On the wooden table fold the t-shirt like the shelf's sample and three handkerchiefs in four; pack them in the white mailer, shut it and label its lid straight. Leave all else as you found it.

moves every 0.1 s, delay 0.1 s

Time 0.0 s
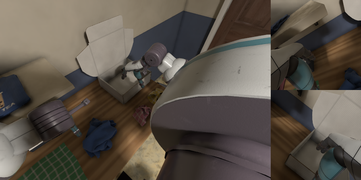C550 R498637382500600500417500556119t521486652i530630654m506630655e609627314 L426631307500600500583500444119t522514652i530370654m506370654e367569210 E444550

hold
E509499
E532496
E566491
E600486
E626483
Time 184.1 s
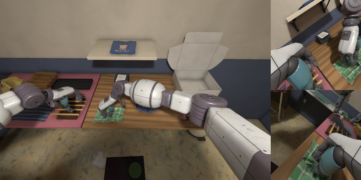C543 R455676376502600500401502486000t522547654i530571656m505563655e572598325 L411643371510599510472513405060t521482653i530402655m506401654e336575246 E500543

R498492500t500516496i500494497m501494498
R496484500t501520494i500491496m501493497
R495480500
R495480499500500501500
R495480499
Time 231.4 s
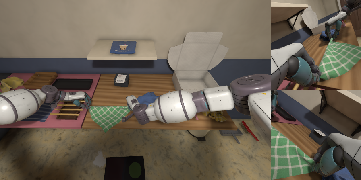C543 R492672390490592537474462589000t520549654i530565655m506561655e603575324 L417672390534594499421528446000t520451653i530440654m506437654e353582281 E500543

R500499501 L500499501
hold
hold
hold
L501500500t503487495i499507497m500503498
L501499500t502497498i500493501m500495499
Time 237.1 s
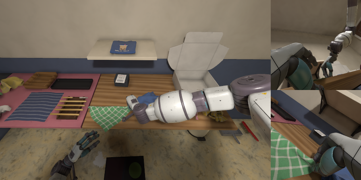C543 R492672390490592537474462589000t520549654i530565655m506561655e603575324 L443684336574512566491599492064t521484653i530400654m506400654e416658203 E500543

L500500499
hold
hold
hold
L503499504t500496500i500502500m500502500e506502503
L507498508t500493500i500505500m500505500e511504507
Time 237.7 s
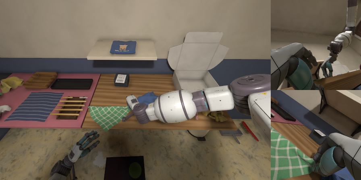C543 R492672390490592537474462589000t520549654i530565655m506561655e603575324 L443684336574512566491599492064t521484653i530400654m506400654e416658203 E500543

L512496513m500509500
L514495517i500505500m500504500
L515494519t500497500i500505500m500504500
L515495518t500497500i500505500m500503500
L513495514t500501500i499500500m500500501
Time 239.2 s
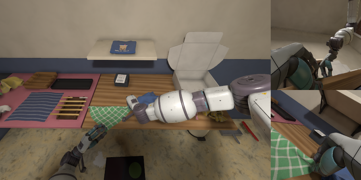C543 R492672390490592537474462589000t520549654i530565655m506561655e603575324 L453680347574512566491599492036t522470653i530414655m506414655e423660211 E500543

Lt500496500i500504500m500505500
Lt500496500i500504500m500505500
Lt500496500i500505500m500506500
Lt500496500m500505500
Lt500496500i500505500m500505500
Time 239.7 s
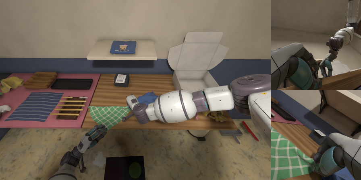C543 R492672391490592537474462589000t520549654i530565655m506561655e603575324 L453680347574512566491599492023t522465653i530421655m506422655e423660211 E500543

Lt500496500i500505500m500506500
Lt500496500i500505500m500506500
Lt500496500i500505500m500506500
Lt499495500i500505500m500506500
Lt499495500i500505500m500506500
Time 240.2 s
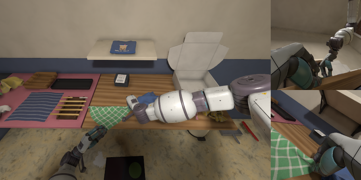C543 R492672391490592537474462589000t520549654i530565655m506561655e603575324 L453680347574512566491599492009t522459653i530428655m506430655e423660211 E500543

Lt500495500i500505500
Lt500495500i500506500m500506500
Lt500495500i500506500m500505500
Lt500495500i500506500
Lt500494500i500506499
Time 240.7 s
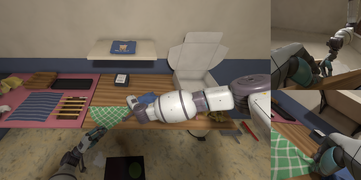C543 R492672391490592537474462589000t520549654i530565655m506561655e603575324 L453680347574512566491599492000t521453654i530434656m506438655e423660211 E500543

Lt500492499
Lt500492498i499507498m500502499
Lt501487495i499511496m500504497
Lt502482494i499515495m500506497
Lt502481493
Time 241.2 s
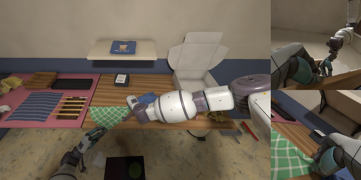C543 R492672390490592537474462589000t520549654i530565655m506561655e603575324 L453680347574512566491599492000t521453655i530437655m506440654e423660211 E500543

hold
hold
hold
hold
hold
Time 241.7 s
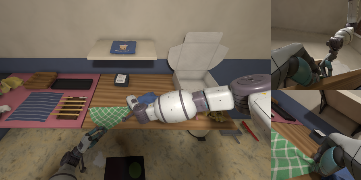C543 R492672390490592537474462589000t520549654i530565655m506561655e603575324 L453680347574512566491599492000t519452654i531437655m505440654e423660211 E500543

hold
hold
hold
hold
hold
hold
hold
hold
hold
hold
hold
hold
hold
Lm501505497
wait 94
R499496502499498497500 L502495500
R497490504498495495500 L503489499
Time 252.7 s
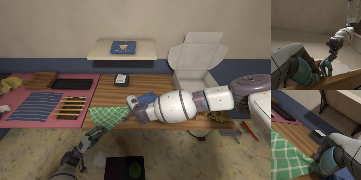C543 R492672391491593536473463589000t520549654i530565655m506561655e602574324 L453680347574512566491599492000t518450653i531439654m505437655e423660210 E500543

R494483507497492492500 L505482499e496498492
R492481508495489490500 L505478499
R491477509495488489500e483453515 L506475499500501500500
R492478509494488489500 L506475499
R491477509494488489500 L506475499
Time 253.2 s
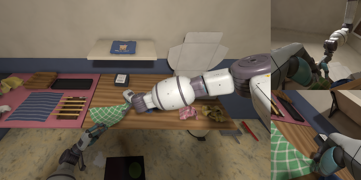C543 R489662395501596529451475584000t520549654i530565655m506561655e596555331 L456669347575513565491599492000t518450653i531439654m505437655e422660206 E500543

R492477508494488488500 L506475499
R492476508495488488500e475455509 L506475499e498499492
R492476509495488489500e477461506 L507474499e497499493
R492476508494489489500e478465504 L507473499e497499493
R491473509494489489500e477465503 L509471499e498499494
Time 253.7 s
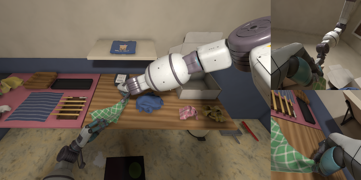C543 R486652398514596522432493573000t520549654i530565655m506561655e586537334 L459656346575513565491599492000t518450653i531439654m505437655e421659203 E500543

R491472507493489489500e479469501 L510469499e498498495
R492470507491490490500e484478500 L511467499e498499496
R492467507491490490500e487483500 L512464500e497499497
R492468506490491490500e485487501 L514465500e496499498
R491466506490491490500e488497502 L514463500e496499500
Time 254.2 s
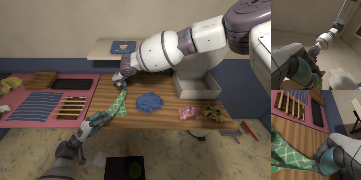C543 R482636401529595514420516559000t520549654i530564655m506561655e577523335 L465639346575513565491599492000t518450653i531439654m505437655e419658200 E500543

R491466506490490491500e489503502 L513462500e495498501
R492468505490490490500 L514463499e494498502
R492466506491490490500 L515462500e493499504
R491466505491490490500 L513463500e492499506
R492468505491491490500 L512464500e491499507
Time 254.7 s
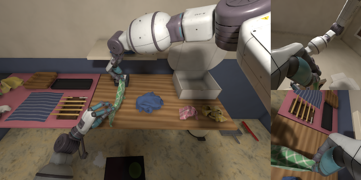C543 R478616404545589503416540537000t520550654i530564655m506561655e566521336 L473618346575513565491599491000t518450653i531439654m505437655e415657202 E500543

R493472504493492492500 L511469500e492498507
R495481503495494494500 L508478499e494499506
R498491501 L504489499e497500503
R500497501499500498500 Le500501501
hold
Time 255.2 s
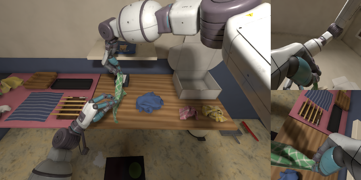C543 R476607405552585501418550526000t520550654i530564655m506561655e558520336 L476608345575512565491599492000t518450653i531439654m505437655e411656204 E500543

R500500500500500500500 L501500500500500499500
hold
L500501500
hold
hold
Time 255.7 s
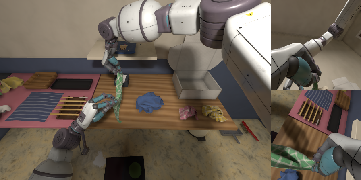C543 R476607405552585501418550526000t520550654i530564655m506561655e557520336 L476608345575512565491599492000t518450653i531439654m505437655e412657204 E500543

hold
hold
hold
hold
hold
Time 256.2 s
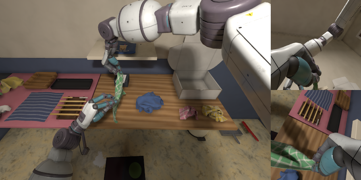C543 R476607405552585501418550526000t520550654i530564655m506561655e557520336 L476608345575512565491599492000t518450653i531439654m505437655e412657204 E500543

hold
hold
hold
hold
hold
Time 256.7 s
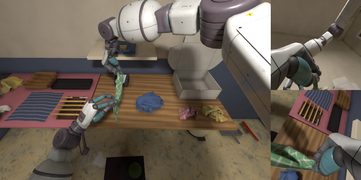C543 R476607405552585501418550526000t520550654i530564655m506561655e557520336 L476608345575512565491599492000t518450653i531439654m505437655e412657204 E500543

hold
hold
hold
hold
hold
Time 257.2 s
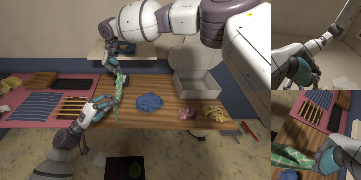C543 R476607405552585501418550526000t520550654i530564655m506561655e557520336 L476608345575512565491599492000t518450653i531439654m505437655e412657204 E500543

hold
hold
hold
hold
hold
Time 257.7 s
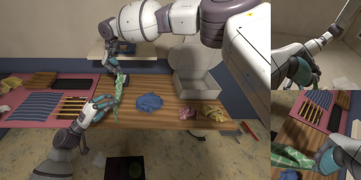C543 R476607405552585501418550526000t520550654i530564655m506561655e557520336 L476608345575512565491599492000t518450653i531439654m505437655e412657204 E500543

hold
L500500500498500498500
L500500500496500495500
R500501500 L500501499494499491500
L500502499492498488500
L501502498491498487500e519503487
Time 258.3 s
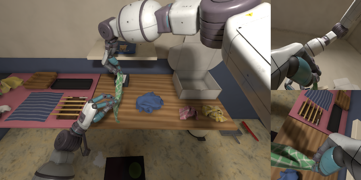C543 R476608405552585500418550526000t520550654i530564655m506561655e558520336 L476608345575509565501599485000t518450653i531439654m505437655e415657202 E500543

R501500500 L501501499492499487500
R500501500 L500502499492499487500
L500502499491499487500
L500501498491498486500
L500501498491498487500e518500486
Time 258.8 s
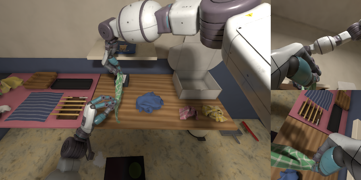C543 R476608405552585500418550526000t520550654i530564655m506561655e558520336 L476609344575501566526591468000t518450653i531439654m505437655e427659194 E500543

R501501500 L500502498491499487500
L500501499492499487500
L500502499491498487500
R500501500 L501502499491498487500
L501501498492499487500
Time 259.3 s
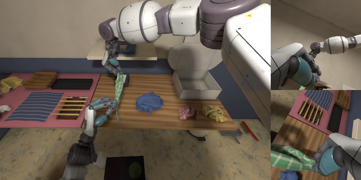C543 R476608405552585500418550526000t520550654i530564655m506561655e558520337 L476609344573494568547576455000t518450653i531439654m505437655e436658188 E500543

L501501498492499487500
L501501498493499490500
L500501499495499493500
L500500500497499496500
R500501501499500500500 L500500500
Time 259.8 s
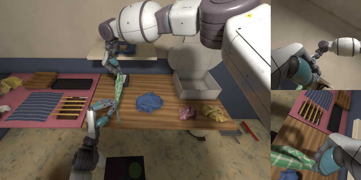C543 R476608405552585500418550526000t520550654i530564655m506561655e558520337 L476609344571490570559562449000t518450653i531439654m505437655e443658184 E500543

hold
hold
hold
hold
hold
hold
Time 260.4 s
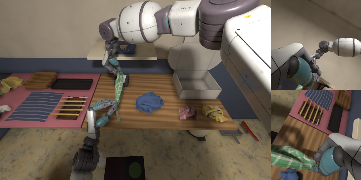C543 R476609405552585500418551526000t520550654i530564655m506561655e557521337 L476609344571490570559562449000t518450653i531439654m505437655e443658184 E500543

hold
R499506499 L499502500
R498514499 L498505500
R497524498 L497508501
R496528499501500500500 L495510502
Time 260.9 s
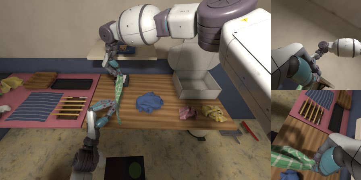C543 R476614405552585500418551526000t520550654i530564655m506561655e557524337 L476611344571490570559562449000t518450653i531439654m505437655e444658184 E500543

R494530498e493513502 L493512502
R493529498e490513502 L491514501
R490524499 L487515500
R488522499 L482519500
R485519500 L479521500500501500500
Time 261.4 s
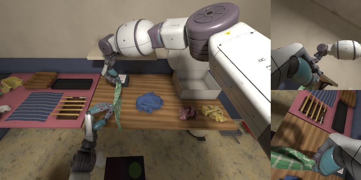C543 R471628404552585500418550526000t520550654i530564655m506561655e551532338 L470619344571490570559562449000t518450653i531439654m505437655e444658183 E500543

R484517500 L477521501e490499499
R483517500 L476522500e490499499
R483517500 L476522500e492500499
R483518499 L477523500e493500500
R483516500e486523499 L476521500e493500501
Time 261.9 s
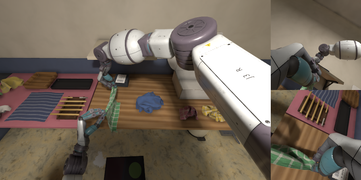C543 R463637404552585500418551526000t520550654i530564655m506561655e542539338 L458631344571490569559562448000t518450653i531439654m505437655e440657183 E500543

R482516501e487529498 L476521500500500501500e492500502
R482520500e485532498 L476523500500500503500e491500503
R480518500e482529496 L476521501501499505500e489501505
R478517500e480528494 L476520500502499506500e487500506
R478519499e477529493 L476522499502500507500
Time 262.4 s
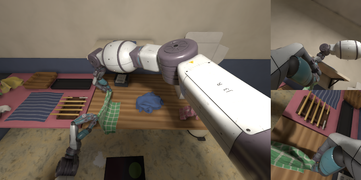C543 R453646404552585500418550526000t520550654i530564655m506561655e533555336 L445642344571493570555567450000t518450653i531439654m505437655e435657184 E500543

R478518499e475527491 L476521500503500507500
R478518500e474526490 L475520500503500508500
R479518500e473525488 L476520500502500507500
R483516499e476520489 L481518500501500506500
R487509500e482512491 L486511501501499504500
